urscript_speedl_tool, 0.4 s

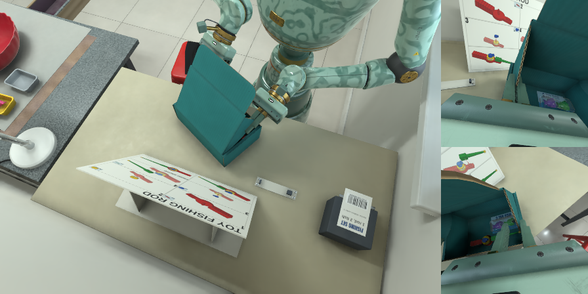R -82 648 546, -51 73 -46, -63 4 77, 24. L 54 679 358, -70 29 -65, -68 -2 73, 2. Base. Camera 1581, -4 92 40, 100 4 0

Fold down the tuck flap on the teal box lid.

speedl(in_tool([0.043, 0.014, -0.124, 0.36, -0.14, -0.65]), a=5) # right
rq_move(155) # right
speedl(in_tool([0.000, 0.000, -0.001, 0.00, 0.00, 0.00]), a=5) # left
rq_move(255) # left
set_base([0.000, 0.000, 0.000])
